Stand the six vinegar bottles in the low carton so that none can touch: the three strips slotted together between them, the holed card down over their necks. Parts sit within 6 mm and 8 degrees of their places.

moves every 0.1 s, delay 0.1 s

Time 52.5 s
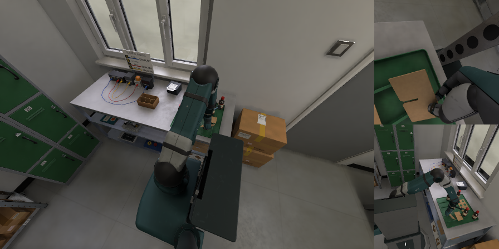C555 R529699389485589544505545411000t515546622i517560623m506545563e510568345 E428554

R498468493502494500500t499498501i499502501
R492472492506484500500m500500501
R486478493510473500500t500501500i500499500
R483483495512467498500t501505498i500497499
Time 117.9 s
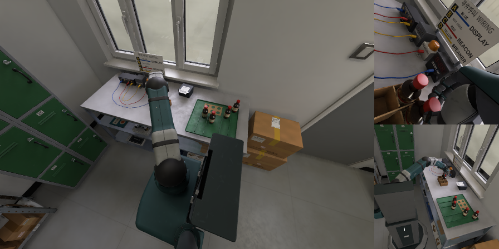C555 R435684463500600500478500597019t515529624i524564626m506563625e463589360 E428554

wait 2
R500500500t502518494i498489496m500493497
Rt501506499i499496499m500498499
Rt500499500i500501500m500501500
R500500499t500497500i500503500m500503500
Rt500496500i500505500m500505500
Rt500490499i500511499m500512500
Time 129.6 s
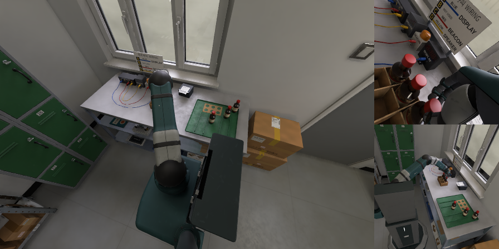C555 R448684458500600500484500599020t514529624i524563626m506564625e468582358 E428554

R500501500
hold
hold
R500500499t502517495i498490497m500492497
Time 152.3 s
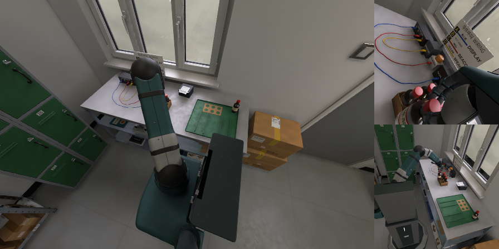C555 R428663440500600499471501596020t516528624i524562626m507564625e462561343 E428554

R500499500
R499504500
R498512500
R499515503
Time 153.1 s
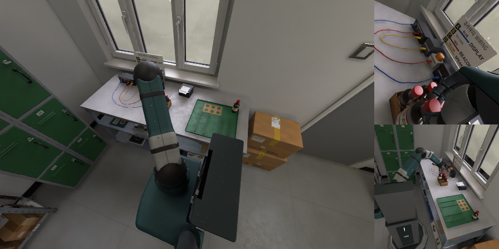C555 R429668445500600500472500596020t516528624i524562626m507564625e461566347 E428554

R504500512501501500500
R503503507
R502507503
R501507501
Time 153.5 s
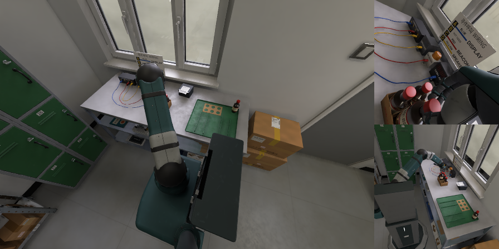C555 R430670449500600500473500596020t516528624i524562626m507564625e462570350 E428554

R500504500
hold
R500499499
hold
hold
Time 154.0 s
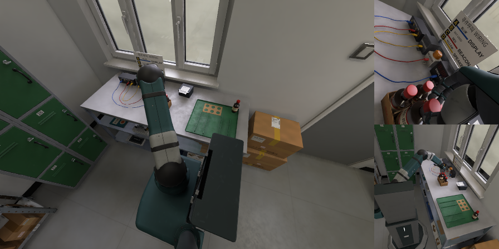C555 R430671449500600500473500596020t516528624i524562626m507564625e461571351 E428554

R500506500
R500515500
R500521500
R500521499
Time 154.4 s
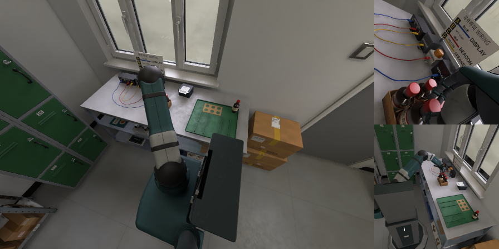C555 R430677449500600500473500596020t516528624i524562626m507564625e461574353 E428554

R500517499
R500512499
R500508500
R500506500
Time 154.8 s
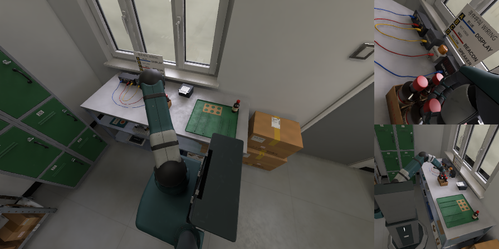C555 R430683449500600500473500596020t516528624i524562626m507564625e461577354 E428554

hold
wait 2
R501500500t502518494i498490497m499493497
Rt500506498i499497499m500498499
R500500500t500499500i500501500m500501500
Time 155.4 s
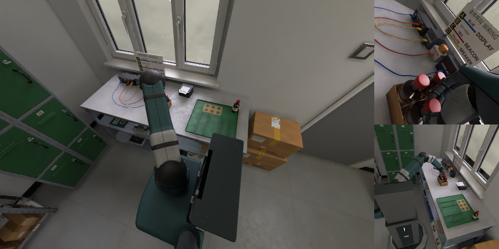C555 R431684449500600501473499596020t515528624i524563626m506564625e460578355 E428554

Rt500497500i500503500m500503500
Rt500495500i500505500m500505500
Rt500489500i500513499m500512500
Rt500493500i499510499m500509500
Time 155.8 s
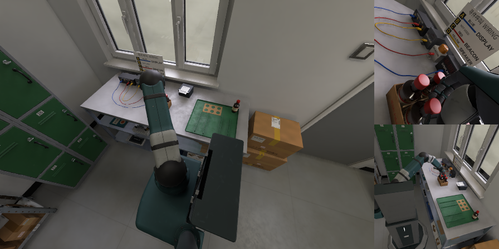C555 R430684449500600501473500596030t515524624i524567626m506569625e460578355 E428554

Ri499506500m500504500
Ri500501500
hold
R500498500t500501500i500499500
R500491500
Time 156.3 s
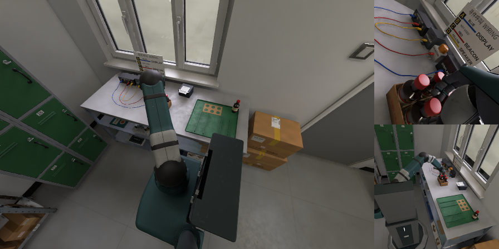C555 R430684449500600501473500596043t515518624i524576625m506575625e460578355 E428554

R501481500
R505474499499501500500
R511471499499502500500
R525476498500504500500
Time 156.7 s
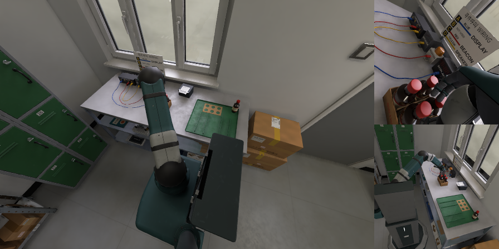C555 R432676449500600500474500597041t515519624i524575625m506575625e461574353 E428554

R541483498500507500500
R554491497500509500500
R563496496500510500500
R567499496500511500500
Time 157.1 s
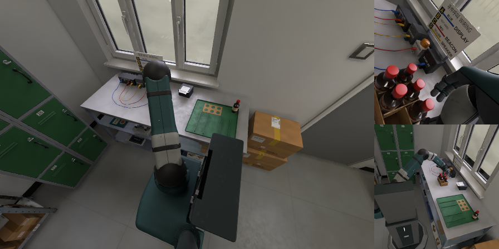C555 R450669448500600501484499599041t515519624i524575625m506575625e468566349 E428554

R569500496499511500500
R570501496499511500500
R570501496500511500500
R569500496500511500500
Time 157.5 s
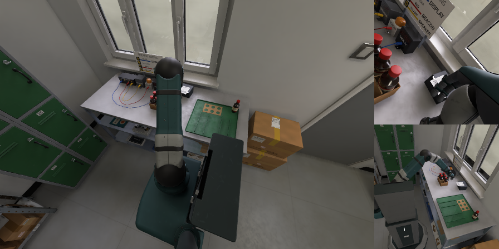C555 R478670446500600500501500600041t515519624i524575625m506575625e480563348 E428554

R570499496500512500500
R570500496500512500500
R570501495500511499500
R570500495500511499500
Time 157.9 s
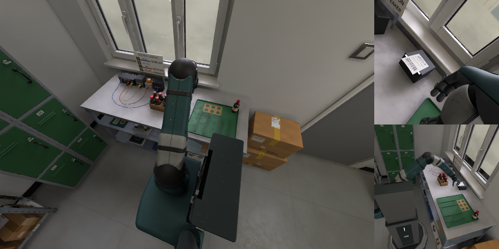C555 R507670445500600500519500598041t515519624i524575625m506575625e491563347 E428554

R570500495500511500500
R570500495500511500500
R570500495500511500500
R569501495500511500500
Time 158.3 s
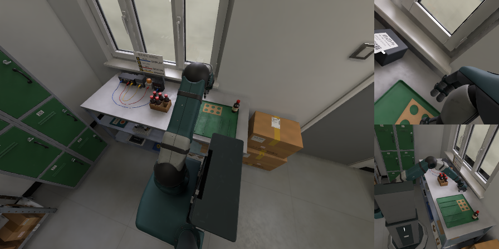C555 R540670443500600500537500593041t515519624i524575625m506575625e506568347 E428554

R569500495500510499500
R570500495500510499500
R569500495501510499500
R569502495501509499500
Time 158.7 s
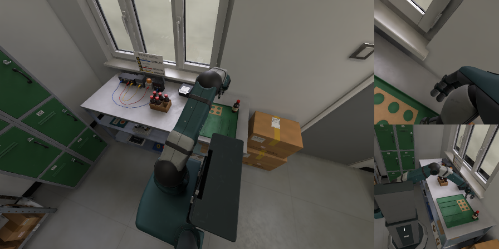C555 R565670442499600500549501587041t515519624i524575625m506575625e515574347 E428554

R568503495500509499500
R563506495500508500500
R554508495500507500500
R541508496501505499500
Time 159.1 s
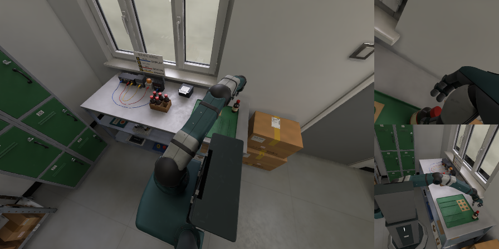C555 R592672440499600499559501581041t515519624i524575625m506575625e527589347 E428554

R528506498501503499500
R514503499
hold
R501500499
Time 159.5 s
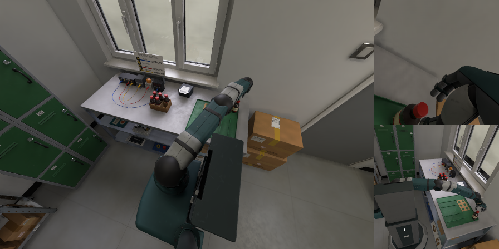C555 R602674439500600500562500578041t515519624i524575625m506575625e533602347 E428554

hold
R500501500
R499506502
R499512503
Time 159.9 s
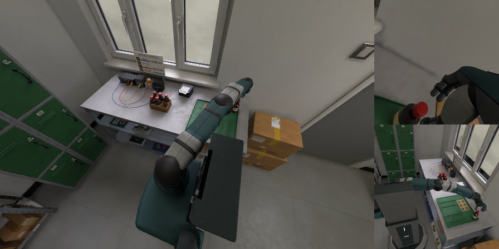C555 R602674439500600500562500578041t515519624i524575625m506575625e533602347 E428554

R500516503
R500517502
R499516501
R499513500
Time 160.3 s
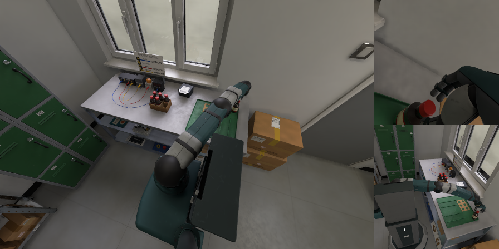C555 R602681440500600500562500578041t515519624i524575625m506575625e533608348 E428554

R500509500
hold
R500500500
hold
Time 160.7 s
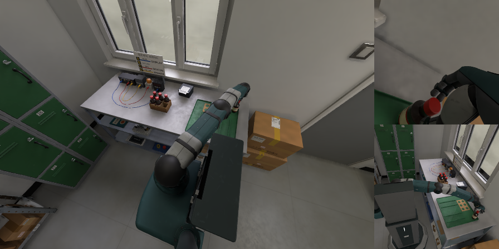C555 R602684440500600500562500578041t515519624i524575625m506575625e533611348 E428554

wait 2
Rt500505500i500495500m500495500
hold
Ri500495500m500495500
Rt500504500i500495500m500495500
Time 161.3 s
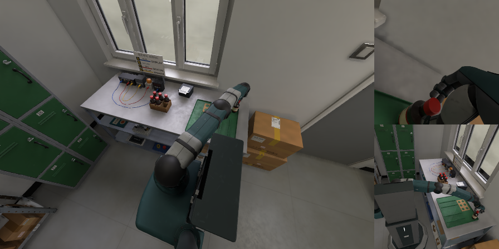C555 R602684440500600500562500578033t515523624i524571625m506571625e533610348 E428554

Rt500504500i500495500m500495500
Rt500504500i500495500m500495500
Rt500504500i500495500m500495500
Rt500504500i500497500m500495500
